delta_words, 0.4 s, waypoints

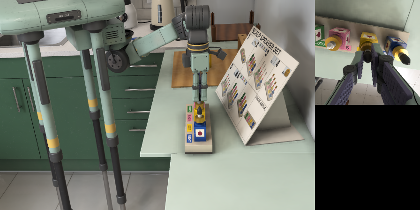R 96 531 1138, 0 100 0, 9 0 -100, 12. Base. Camera 1585, -3 44 90, 100 7 0

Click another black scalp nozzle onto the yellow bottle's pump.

R down 11 tipaway 0 close 12
